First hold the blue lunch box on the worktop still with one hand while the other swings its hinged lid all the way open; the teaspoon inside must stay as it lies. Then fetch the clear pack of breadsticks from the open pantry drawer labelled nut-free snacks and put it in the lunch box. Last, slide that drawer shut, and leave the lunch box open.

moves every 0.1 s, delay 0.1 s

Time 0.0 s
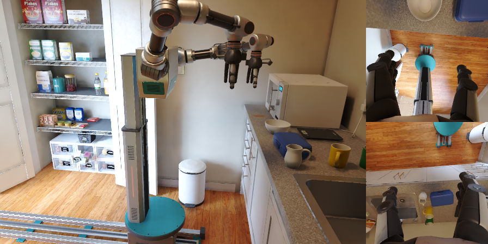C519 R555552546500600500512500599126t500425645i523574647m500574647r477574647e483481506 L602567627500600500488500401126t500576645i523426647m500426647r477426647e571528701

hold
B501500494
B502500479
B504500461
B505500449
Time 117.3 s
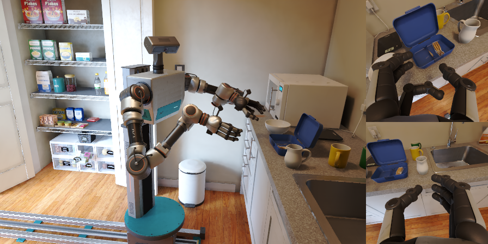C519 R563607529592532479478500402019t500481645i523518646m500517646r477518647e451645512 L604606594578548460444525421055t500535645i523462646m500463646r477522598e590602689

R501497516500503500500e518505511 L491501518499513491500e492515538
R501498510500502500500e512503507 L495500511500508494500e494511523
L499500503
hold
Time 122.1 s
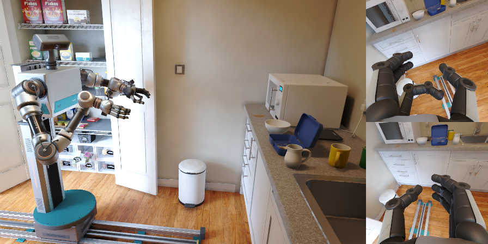C519 R423606600594533509509500400019t500481645i523518646m500517646r477518647e329646546 L435606674589540478465531412055t500535645i523462646m500463646r477522598e389607766

B484499553
B483500558
B481501562
B479502566
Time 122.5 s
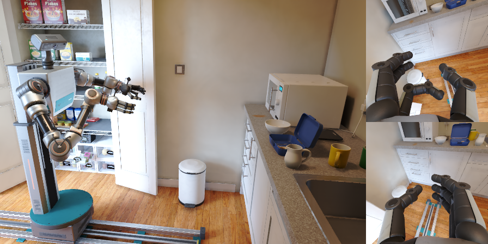C519 R424606626591533524526500403019t500481645i523518646m500517646r477518647e341646557 L424606701592540494480531407055t500535645i523462646m500463646r477522598e364607783

B478504570
B476505573
B475506576
B474509578
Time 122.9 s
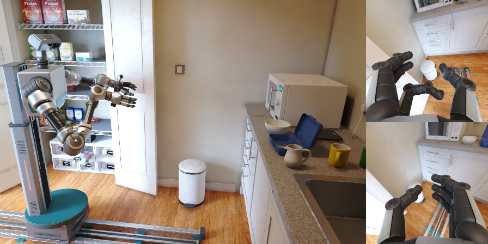C519 R418606661584533544546500411019t500481645i523518646m500517646r477518647e352646574 L402606734591540514501531405055t500535645i523462646m500463646r477522598e326607801

B473511580
B473512582
B474514583
B474517583
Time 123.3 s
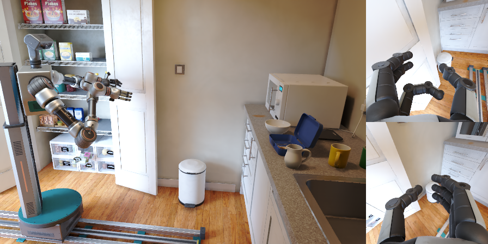C519 R402606701570533563567499426019t500481645i523518646m500517646r477518647e359646600 L367606768584540536524531408055t500535645i523462646m500463646r477522598e279607813

B475519584
B476519584
B478520583
B481522581
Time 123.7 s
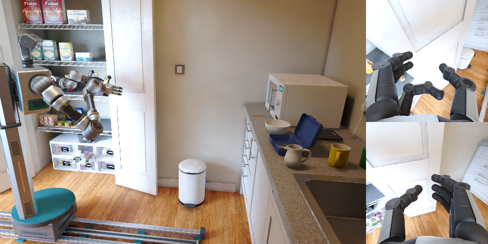C519 R374606740552533579584499445019t500481645i523518646m500517646r477518647e359646631 L323606796572540556547531417055t500535645i523462646m500463646r477522598e226607816

B482522580
B484522578
B487522576
B488521573
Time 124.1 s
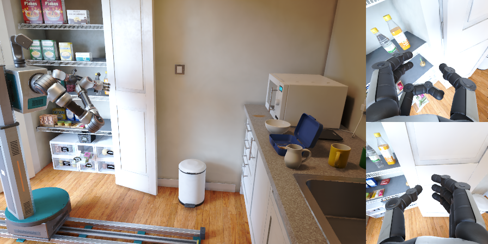C519 R340606772531533589595499467019t500481645i523518646m500517646r477518647e352646663 L277606815557540572566531431055t500535645i523462646m500463646r477522598e177607810

B490520570
B493519566
B494518563
B495517558
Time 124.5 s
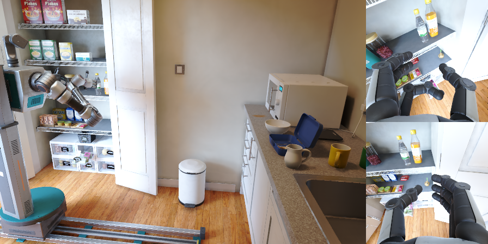C519 R306606795511533594599499488019t500481645i523518646m500517646r477518647e340646692 L236606823540540583579531447055t500535645i523462646m500463646r477522598e138607797

B497515554
B497513549
B498511544
B499510538
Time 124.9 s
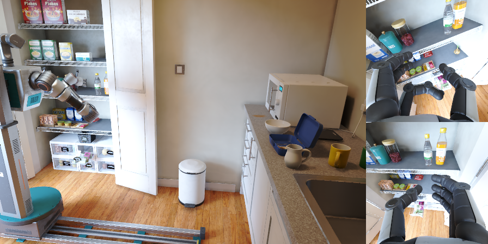C519 R278606809496533594600499504019t500481645i523518646m500517646r477518647e328646713 L204606825526540588587531460055t500535645i523462646m500463646r477522598e111607783

R501500500 B499508532
B500506527
B500505521
B500504515
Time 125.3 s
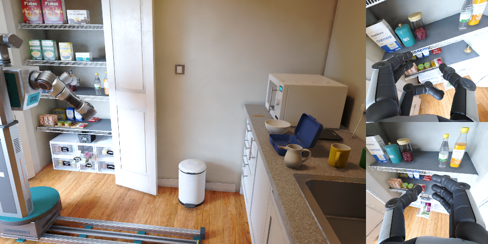C519 R261606815487533594599499514019t500481645i523518646m500517646r477518647e319646726 L186606825518540590590531469055t500535645i523462646m500463646r477522598e096607772

B500502509
hold
hold
hold
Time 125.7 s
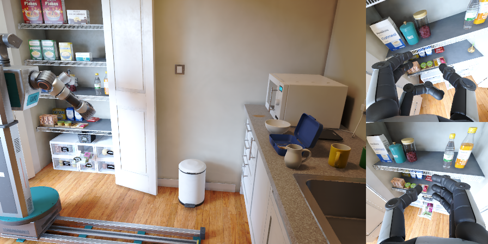C519 R257606817485533593599499516019t500481645i523518646m500517646r477518647e316646729 L182606824515540590591531471055t500535645i523462646m500463646r477522598e092607769

hold
hold
hold
hold
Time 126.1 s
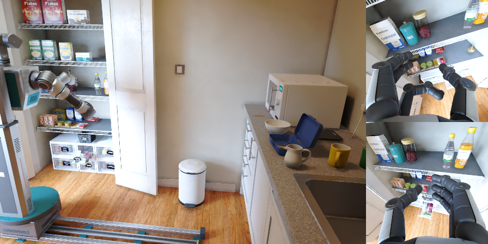C519 R257606816485533593599500516019t500481645i523518646m500517646r477518647e317646729 L182606824515540590591531471055t500535645i523462646m500463646r477522598e092607769

hold
R500501500 L500501500
R500503500e500503500 L500503500e500503500
R500507500e500507500 L500507500e500507500
R500510500e500510501 L500510500e500510500
R500513500e500513501 L500513500e500513500
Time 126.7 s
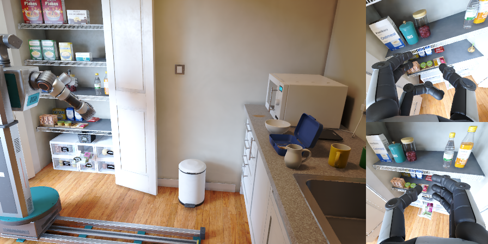C519 R257607816485533593599500516019t500481645i523518646m500517646r477518647e317648729 L182607824515540590591531471055t500535645i523462646m500463646r477522598e092608769

R500515500e500516501 L500515500e500516500
R500518500e500519500 L500518500e500519500
R500521500e500521499 L500522500e500521500
R500525500e500523497 L500524500e500523499
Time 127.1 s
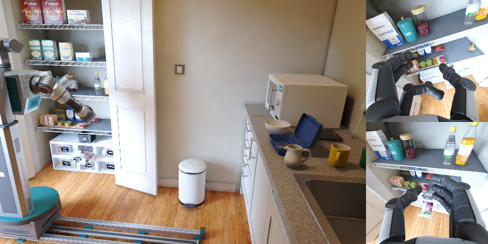C519 R258614816485533593599500516019t500481645i523518646m500517646r477518647e317655729 L182614824515540590591531471055t500535645i523462646m500463646r477522598e092615769

R500526500e500523496 L500525500e500524499
R500523500e500522498 L500523500e500522499
R500520500e500520501 L500521500e500520500
R500520500e500521501 L500521500e500521500
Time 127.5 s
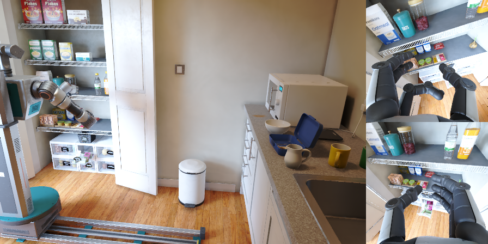C519 R258625816485533593599500516019t500481645i523518646m500517646r477518647e317665727 L182625824515540590591531471055t500535645i523462646m500463646r477522598e092625769

R500521500e500521500 L500521500e500521500
R500521500e500521500 L500521500e500521500
R500521500e500521500 L500521500e500521500
R500521500e500521500 L500521500e500521500
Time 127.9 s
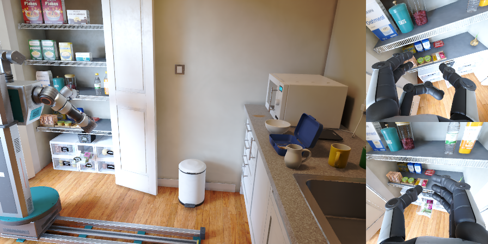C519 R258635816485533593599500516019t500481645i523518646m500517646r477518647e317674727 L182634824515540590591531471055t500535645i523462646m500463646r477522598e092635769

R500520501e500520501 L500520500e500520500
R500521500e500520500 L500521500e500521500
R500520500e500520500 L500520500e500520500
R500519500e499520501 L500519500e500519500
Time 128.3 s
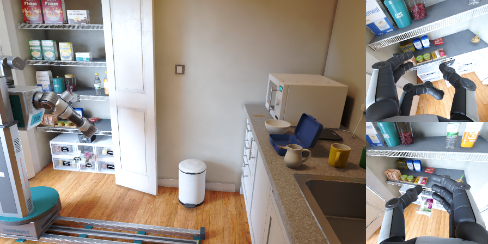C519 R258644816485533593599500516019t500481645i523518646m500517646r477518647e317683727 L182644824515540590591531471055t500535645i523462646m500463646r477522598e092644768

R500521500e499521500 L500521500e500520500
R500521500e500521500 L500521500e500521500
R500520500e500520501 L500520500e500521500
R500521500e500520500 L500521500e500521500
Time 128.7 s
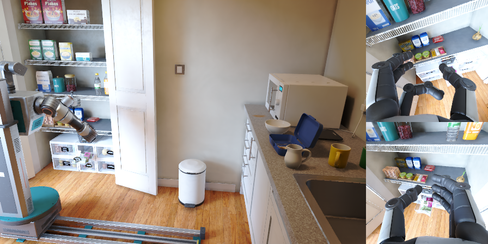C519 R258653817485533593599500516019t500481645i523518646m500517646r477518647e317693727 L182653824515540590591531471055t500535645i523462646m500463646r477522598e092653769

R500521500e500520500 L500521500e500521500
R500519500e500520501 L500520500e500520500
R500520500e500521500 L500521500e500521500
R500521500e500521500 L500520500e500521500
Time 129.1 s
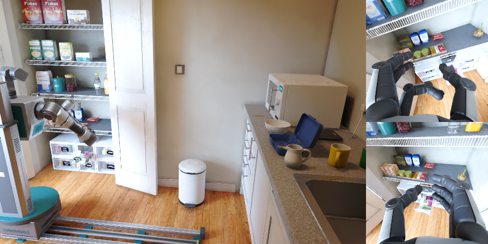C519 R258662817485533593599500516019t500481645i523518646m500517646r477518647e317702728 L182662824515540590591531471055t500535645i523462646m500463646r477522598e092662769

R500521500e500521500 L500521500e500521500
R500520500e500520501 L500520500e500520500
R500521500e500521500 L500520500e500520500
R500521500e500521500 L500521500e500521500
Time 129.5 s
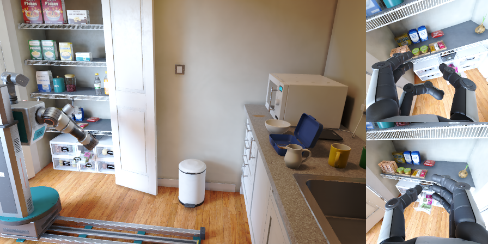C519 R258671816485533593599500516019t500481645i523518646m500517646r477518647e317711728 L182671824515540590591531471055t500535645i523462646m500463646r477522598e092672769

R500521500e500521500 L500521500e500521500
R500521500e500521500 L500521500e500521500
R500520500e500520501 L500520500e500520500
R500521500e500521500 L500521500e500521500
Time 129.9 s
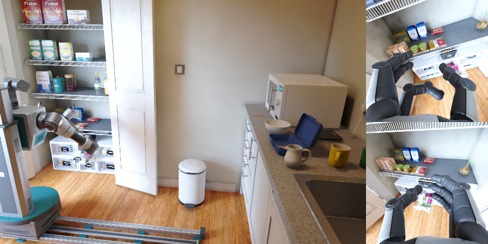C519 R258681816485533593599500516019t500481645i523518646m500517646r477518647e317720728 L182680824515540590591531471055t500535645i523462646m500463646r477522598e092681769

R500521500e500521500 L500521500e500521500
R500521500e500521500 L500521500e500521500
R500521500e500521500 L500521500e500521500
R500521500e500521500 L500521500e500521500
